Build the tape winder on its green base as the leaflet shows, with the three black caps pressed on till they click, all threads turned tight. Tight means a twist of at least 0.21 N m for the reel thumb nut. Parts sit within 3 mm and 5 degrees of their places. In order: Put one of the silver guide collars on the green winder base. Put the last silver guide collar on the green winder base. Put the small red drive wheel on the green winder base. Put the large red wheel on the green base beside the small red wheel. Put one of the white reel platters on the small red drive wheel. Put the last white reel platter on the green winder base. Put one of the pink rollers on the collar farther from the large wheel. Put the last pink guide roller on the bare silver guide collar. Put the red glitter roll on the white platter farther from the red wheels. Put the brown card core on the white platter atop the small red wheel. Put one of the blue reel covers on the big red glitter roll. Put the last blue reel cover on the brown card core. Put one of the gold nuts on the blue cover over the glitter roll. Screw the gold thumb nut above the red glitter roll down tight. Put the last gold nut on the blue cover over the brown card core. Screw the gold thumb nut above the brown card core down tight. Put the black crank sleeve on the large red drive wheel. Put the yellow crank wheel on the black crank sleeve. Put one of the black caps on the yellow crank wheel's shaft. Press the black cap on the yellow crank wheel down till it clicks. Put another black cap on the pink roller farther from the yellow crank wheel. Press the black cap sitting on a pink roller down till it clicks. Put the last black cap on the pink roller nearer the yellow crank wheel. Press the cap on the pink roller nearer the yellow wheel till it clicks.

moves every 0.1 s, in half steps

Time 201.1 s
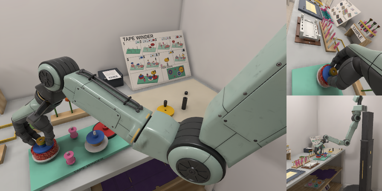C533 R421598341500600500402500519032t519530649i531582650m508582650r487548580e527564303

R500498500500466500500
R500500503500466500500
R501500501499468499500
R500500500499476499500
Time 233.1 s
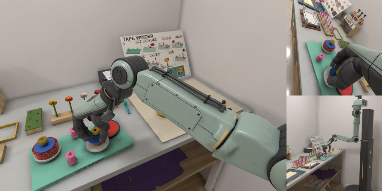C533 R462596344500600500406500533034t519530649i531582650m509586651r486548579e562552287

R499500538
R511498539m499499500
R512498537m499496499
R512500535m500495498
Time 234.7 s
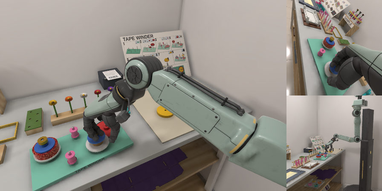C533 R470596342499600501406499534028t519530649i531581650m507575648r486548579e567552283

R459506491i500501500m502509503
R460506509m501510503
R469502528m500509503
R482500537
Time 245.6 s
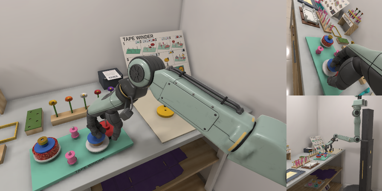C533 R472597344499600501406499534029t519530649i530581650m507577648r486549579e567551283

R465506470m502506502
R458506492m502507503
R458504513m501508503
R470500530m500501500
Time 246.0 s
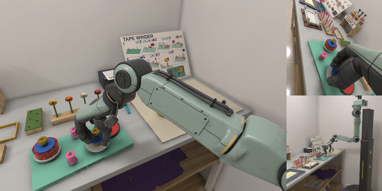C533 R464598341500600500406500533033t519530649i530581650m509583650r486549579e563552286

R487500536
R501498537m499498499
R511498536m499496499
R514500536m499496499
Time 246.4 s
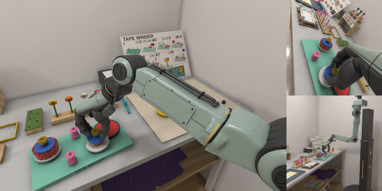C533 R463597349500600500406500533033t519530649i530581650m509584650r486549579e559552290

R515502535m499496499
R522500531i500498500m500499500
R533500522m500501500
R538500506i500496499
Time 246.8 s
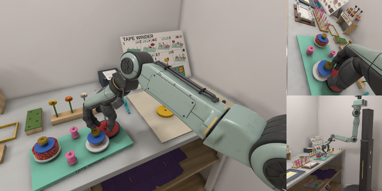C533 R467597356500600500406500533034t519530649i531585651m508581649r486549579e558552291

R536500489i500495499
R531502475i500496499
R519500464i500496500
R501500459
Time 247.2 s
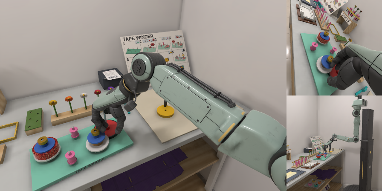C533 R474597352500600500406500533031t519530649i530579649m508582649r486549579e564552285

R487502458
R487502461i501502500
R488502460m501501501
R477506459i500502500
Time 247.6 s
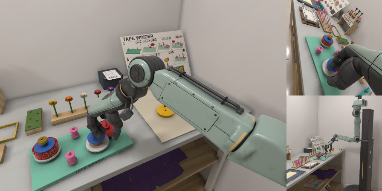C533 R472597345499600501406499534029t519530649i531580650m507577648r486549579e567551283

R465508470m502505503
R458508489i500501500m502509503
R457504512m501510503
R467500529m500503501
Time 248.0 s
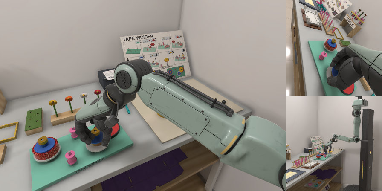C533 R465598341500600501406500533032t519530649i531581650m509582650r486549579e563552286

R485498537m499499500
R502498536
R512498532m499497499
R510500520m500496498
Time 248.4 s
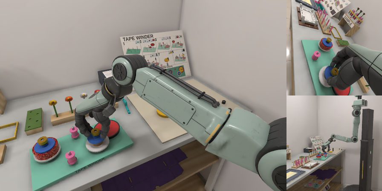C533 R463597349500600500406500533033t519530649i531581650m508585651r486549579e559552290

hold
Rm500497499
hold
Ri499499500
R496502501m500498499
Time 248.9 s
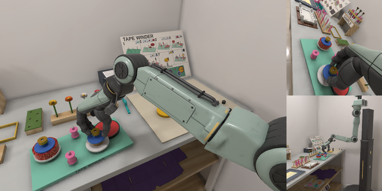C533 R463597350500600500406500533033t519530649i531582650m508582650r486549579e559552290

R490504504t500501500i499500500m500499500
Rt500505500m500501500
R496500501
Rt500504500
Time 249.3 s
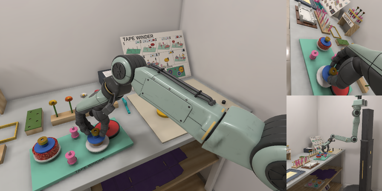C533 R462598351500600500406500533029t519534649i530582650m508582649r486549579e558552291

Rt500504500
Rt500504500
Rt500500499
Rt501507498i500496499m500497499r500500499
Rt502517495i499491498m500492498r500500496
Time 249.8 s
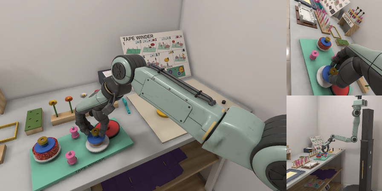C533 R462598351500600500406500533026t519537648i530581650m508582649r486549579e558552291

Rt503527490i499486496m499487495
Rt503528489m499489496r500500496
Rt504527490i499487497r500500497
R496498501500502500500m500491497r500500497
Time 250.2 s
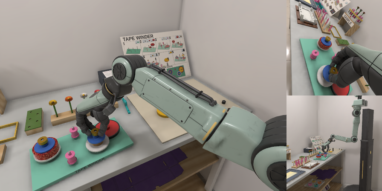C533 R462598350500600500406500533017t519541647i531578649m507576648r486549574e558552290

R496498501500514500500r500501497
R496498501501528501500i498488496r500501497
R496498501501534501500r500501497
R497498503500536500500
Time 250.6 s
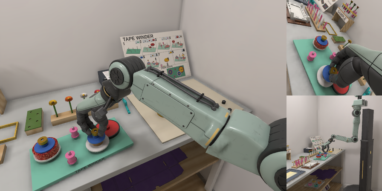C533 R462598350500600500411500545017t517540648i531577649m508576648r486550571e559552289

R497498503500536500500t507527489r500501498
R497498503501536501500
R497498503501536501500
R497498503500536500500t510527490m499490496r500501499
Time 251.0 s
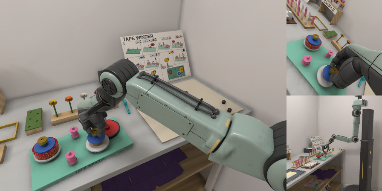C533 R462598350500600500428500569017t515541647i531576649m508577648r486551568e560552288

R497498503500536500500
R497498503501536499500t512527490m499489496
R497498503501536499500
R497498503500536500500
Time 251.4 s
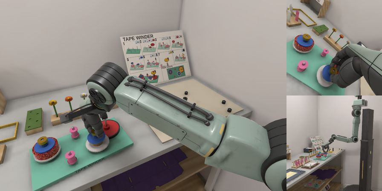C533 R462598350500600500445500584016t514541647i532576649m507576648r486552568e558552289

R496498504501538501500t514527489i497489496
R496498504501538501500
R496498504500536500500
R496498504500534500500t516527489i496488496m500492497
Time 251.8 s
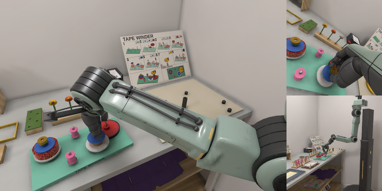C533 R462598350499600500472500596015t516541647i532576649m507575648r486552568e554551290

R498498504501522499500
R500498506501510499500
hold
hold
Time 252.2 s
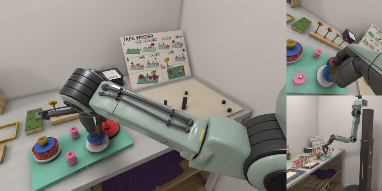C533 R461598350500600500481500598016t519541647i531576649m507576648r486552568e552551291

R501500501500500500500
hold
hold
hold
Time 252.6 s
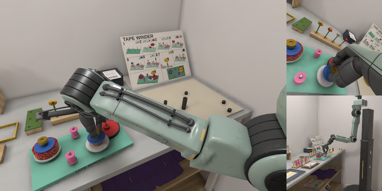C533 R461598349500600500480500598016t520541647i531576649m507576648r486552568e552551291

R500500500500500500500
hold
Rt509526490m500490496
hold
R500500500500500500500
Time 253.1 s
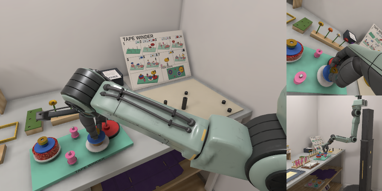C533 R461598349500600500479500598016t520542647i531576649m507576648r486552568e552551291

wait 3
Rt507521493i498489497m501492497
Rt503508498i499496499m500497499
Rt500499500i500501500m499500500
Rm499500500
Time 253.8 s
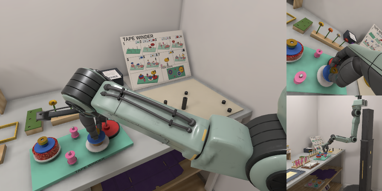C533 R461598349500600500478500598018t519541648i531577649m506577649r486552568e552551290

Rm500501500
Rt501500500i500501500
Rt501498500i500503500m501503500
Rt501497500i499504500m501504500
hold
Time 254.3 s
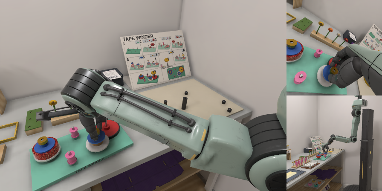C533 R461598349500600500479500598024t520538648i531581649m507581649r486552568e552551290

Rt500498500i500501500m500501500r500499501
Rt500495500r500498506
Rt500495501m501500501
Rt500496501i500499501m501499501r500499507
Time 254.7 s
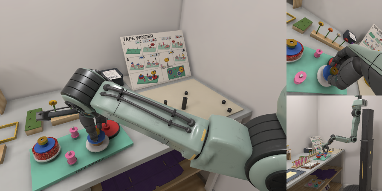C533 R461598349500600500479500598030t520533648i531582649m507582649r486550572e552551291

Rt500498501m501500501r500499506
Rt500499500r500499505
hold
R500498503500492500500
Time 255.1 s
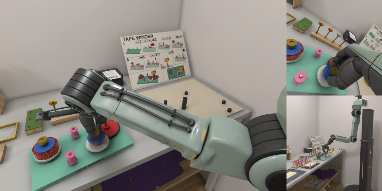C533 R461598349500600500479500598031t520531649i531581650m508582650r486548579e552551291

R501498507500482500500r500500501
R503498506500472500500
R501500501500468500500
R500498500500468500500
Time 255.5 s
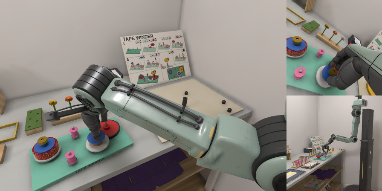C533 R462598350500600500461500592031t520531648i531581650m508582650r486548580e556552290

R501498501500468500500
R500500500500468500500
R500500500500468503500
R500500500500468503500
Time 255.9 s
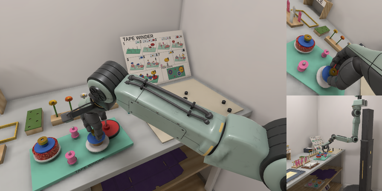C533 R461598350500600500442500581031t520531648i531581650m508582650r486548580e559552289

R501500501500470500500
R501500501500470500500
R500498500500472500500
R500500500500482500500
